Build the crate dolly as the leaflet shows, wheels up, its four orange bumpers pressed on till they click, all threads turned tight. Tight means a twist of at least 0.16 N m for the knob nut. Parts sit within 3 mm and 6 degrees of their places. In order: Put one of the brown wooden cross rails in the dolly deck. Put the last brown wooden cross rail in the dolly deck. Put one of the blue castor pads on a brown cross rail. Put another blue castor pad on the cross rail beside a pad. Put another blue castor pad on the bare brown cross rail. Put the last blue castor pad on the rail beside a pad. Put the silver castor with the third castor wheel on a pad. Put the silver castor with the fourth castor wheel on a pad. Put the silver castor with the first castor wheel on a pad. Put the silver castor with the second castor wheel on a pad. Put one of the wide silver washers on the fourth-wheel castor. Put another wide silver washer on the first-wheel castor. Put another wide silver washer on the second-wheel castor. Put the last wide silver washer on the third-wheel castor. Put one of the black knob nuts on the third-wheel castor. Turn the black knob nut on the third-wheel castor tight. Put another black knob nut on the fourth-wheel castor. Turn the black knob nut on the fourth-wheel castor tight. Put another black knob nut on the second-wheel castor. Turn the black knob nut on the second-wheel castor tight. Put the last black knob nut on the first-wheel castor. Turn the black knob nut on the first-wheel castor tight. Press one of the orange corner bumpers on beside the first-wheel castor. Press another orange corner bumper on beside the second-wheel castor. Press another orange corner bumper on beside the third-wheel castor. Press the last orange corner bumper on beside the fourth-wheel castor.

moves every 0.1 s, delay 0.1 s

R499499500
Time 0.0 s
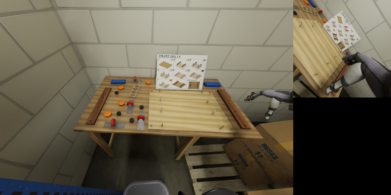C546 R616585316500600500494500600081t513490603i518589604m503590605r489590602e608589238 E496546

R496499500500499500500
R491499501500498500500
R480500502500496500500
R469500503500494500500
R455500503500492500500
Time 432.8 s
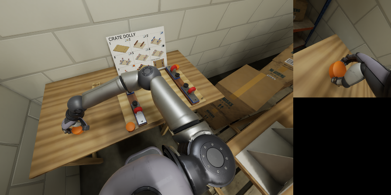C557 R414629285499600500407499464043t512513604i520568605m505568605r492535548e502570315 E477557

R570451520500503499500r500501499
R570456519500503499500
R570467519500504499500e578488502
R571479520500505499500
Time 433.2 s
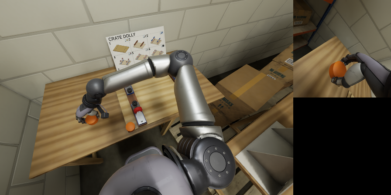C558 R438612293499600500405499468042t512513604i520568605m505568605r492536547e527559321 E477557

R570489520500505499500
R570496520499506499500
R569499520499506499500e575515476
R569500520500507499500
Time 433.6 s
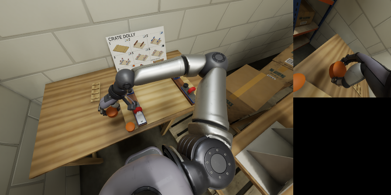C558 R462609300499600500403499474042t512513604i520568605m505568605r492536547e554559318 E477557

R570501520500508499500
R570500520500509499500
R569500520500510499500
R569500520500511499500
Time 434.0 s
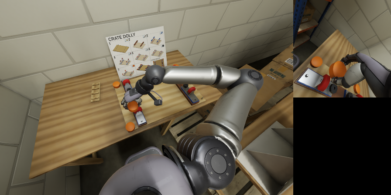C558 R486609307499600500401499484042t512513604i520568605m505568605r492536547e580565305 E477557

R569501521500512499500
R570501520500513499500
R570501521500513499500
R570500520499514499500e521519444
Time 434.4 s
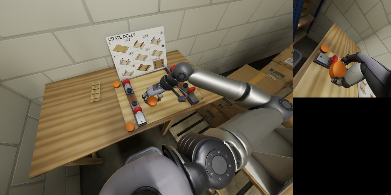C557 R510609314499600500400499498042t512513604i520568605m505568605r492536547e596574285 E477557

R570500521499515499500e515517448
R570500521499516499500e510515454
R570500521500517499500e506513460
R570501521500517499500
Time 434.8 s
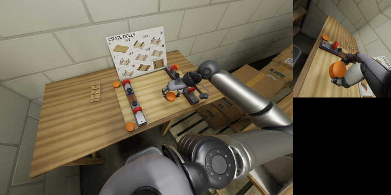C557 R534609322499600499401499516042t512513604i520568605m505568605r492536547e603580266 E477557

R570502521500518499500
R570505521500519499500
R569511521500519499500
R569519520500519499500
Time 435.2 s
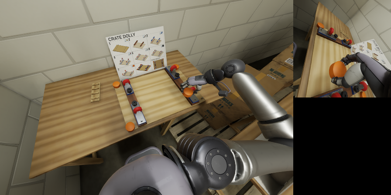C557 R559610329499600500407499537042t512513604i520568605m505568605r492536547e603584256 E477557

R567529520500519499500
R565536519500519499500
R557541517500517499500
R548542514500515499500
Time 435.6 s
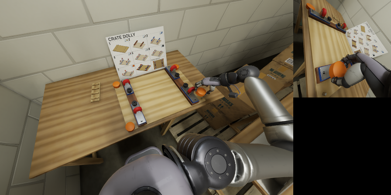C557 R582620336499600499418499557042t512513604i520568605m505568605r492536547e603585252 E477557

R534539510500511499500
R521534506500507499500t505535488m500481495r500501500
R510525503
R503517502
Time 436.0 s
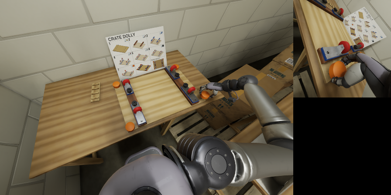C557 R594634339499600499426500567042t512513604i520568605m505568605r492536547e603586253 E477557

R500508501t503528492i498485498m501485496
Rt502526493i498487498m501487497
hold
hold
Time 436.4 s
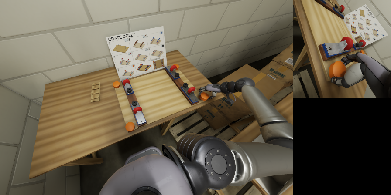C557 R594637340500600500426500567043t513512604i520568605m506568605r492537547e603586253 E477557

hold
hold
hold
R498499500
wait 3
R498499500
R497500501
R496500501
hold
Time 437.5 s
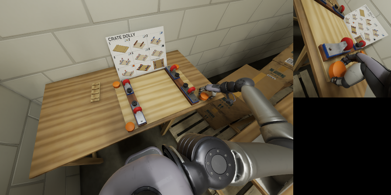C557 R594637340500600500426500567043t513513604i520568605m506568605r492537547e603586253 E477557

R498501500
R499502500
R499504500
R499504500
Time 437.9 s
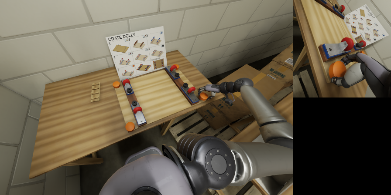C557 R593638340500600499426500567043t513513604i520568605m506568605r492537547e603586254 E477557

R499504500
R499505500t501528493i498486498m500486497
R498505500t502531491i498484498m500484496
R498505500t501526494i498487498m500487497
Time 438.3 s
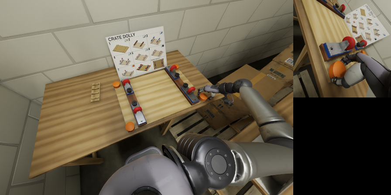C557 R593639340500600500426500567043t513512604i520568605m506568605r492537547e603586254 E477557

R498505500
R499505501
R499504501
hold
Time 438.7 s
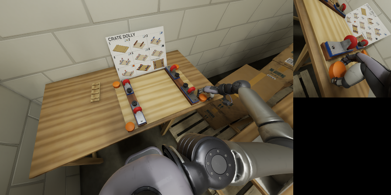C557 R593641340500600499426500567043t512512604i520568605m506568605r492537547e603587254 E477557

Rt503529492i498487498m500486496
Rt504532491i498485498m499485496
Rt504535489i498483497m499483495
Rt504537488i498482497m499482495
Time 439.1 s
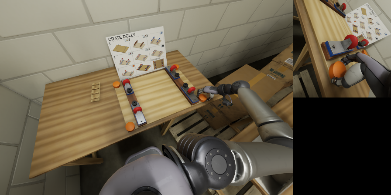C557 R593642340500600500426500567043t512512604i520568605m506567605r492537547e603587254 E477557

R499501500501500500500t505546480i498477494m500477492
R499504501t506548478i497475494m500476492
R499506501m500476491
R499508501500500499500t506548477
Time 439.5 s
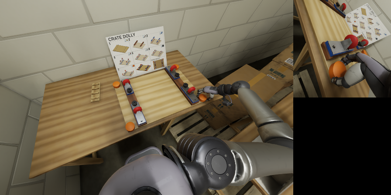C557 R593642340500600500426499567042t512513604i521567605m506567605r492537547e603587254 E477557

R499511501
R499513501
R499515501
R500517501e499506502
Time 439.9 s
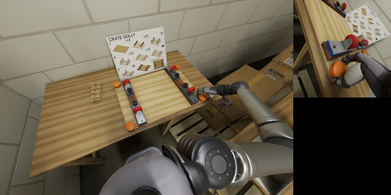C557 R594642341500600501426499567042t512513604i520567605m506567605r492537547e603587255 E477557

R500518501
hold
R500514501
R500509500
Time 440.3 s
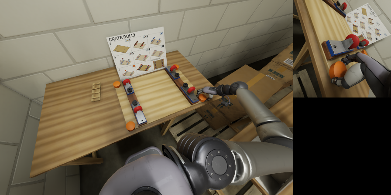C557 R594643342501600502426499568042t512512604i520566605m506566604r492537547e604588256 E477557

R500505500
R500501500
R500500500
R500500501
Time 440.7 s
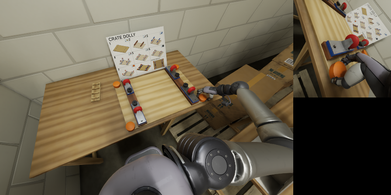C557 R593642340500600501426500567042t512512604i520566605m506566604r492537547e603587255 E477557

hold
hold
R499500500
hold
hold
hold
R499499500
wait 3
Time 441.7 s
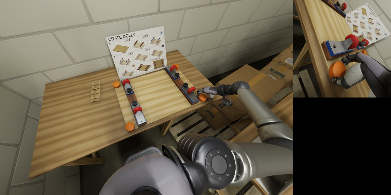C557 R593642340500600501426500567042t512512604i521567605m505567605r492537547e603587253 E477557

Rt503536489i499482497m499482495
R499500501t501511499i500495500m500495499
Rt500499500i500501500m500501500
Rt500498500i499502500m501502500
Rt500498500i499504500m500503500
R500500500t500497499i499504500m500504500
Rt501487499i499513500m500513500r500499504
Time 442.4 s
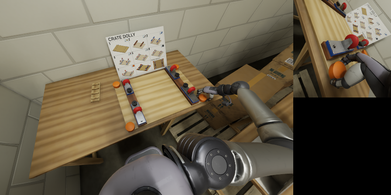C557 R593642340500600500426500567049t512508604i520570605m506569605r492537547e603587254 E477557

Rt500490500i500509500m500510500
Rt500494500i500504499m500505500r500499504
Rt500501501i500499500r500499504
Rr500499504
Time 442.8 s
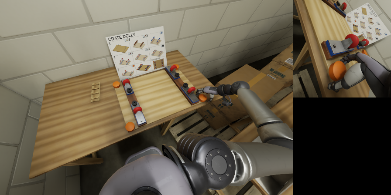C557 R593642340500600500426500567067t512499604i520578605m506579605r492535551e603587254 E477557

hold
Rt500501500r500499502
R499499500
hold
R499498500r500500501
R499498500
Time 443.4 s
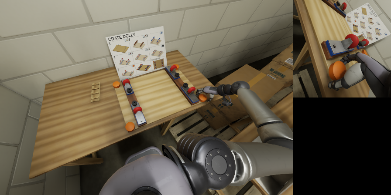C557 R593642340500600500426500567064t513501605i520578606m506578605r492534555e603587254 E477557

R499495500
R499489500
R499477500
R498465499
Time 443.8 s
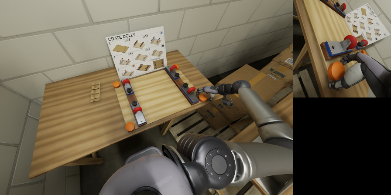C557 R593640340500600500426500567064t513501605i520578606m506578605r492534556e603587253 E477557

R495456498499500500500
R491451496
R484448494
R478448490t500494500i500505500m500505500
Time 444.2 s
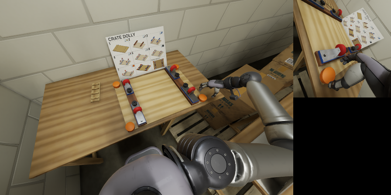C557 R592625339500600500426500568064t513501605i520578606m506578605r492534556e603585252 E477557

R471449488t500488498i500509499m500512500
R468453486t500489499i500509499
R470462486i500507499
R474473488
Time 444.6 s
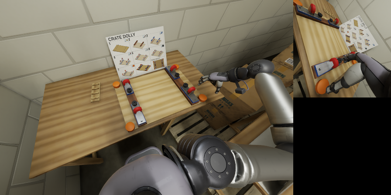C557 R582608335501600500426500568081t512490603i520587605m506589605r492534556e604583250 E477557

R481484492
R487492495
hold
hold
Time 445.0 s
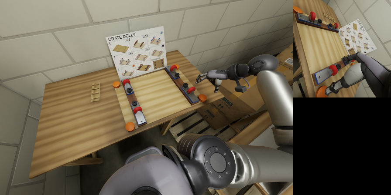C557 R576602332500600500426501568081t513489603i520588605m506590605r492534556e604582249 E477557

hold
R499500500
hold
hold
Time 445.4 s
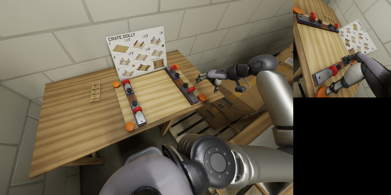C557 R576602332500600500426500567081t513489603i520588605m506590605r492534556e604582249 E477557

hold
hold
hold
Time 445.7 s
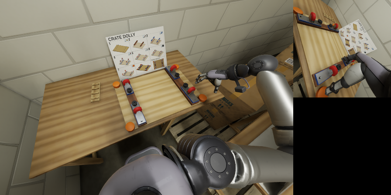C557 R576602332500600500426500567081t513489603i520588605m506590605r492534556e604582249 E477557

hold
hold
hold
hold
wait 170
done
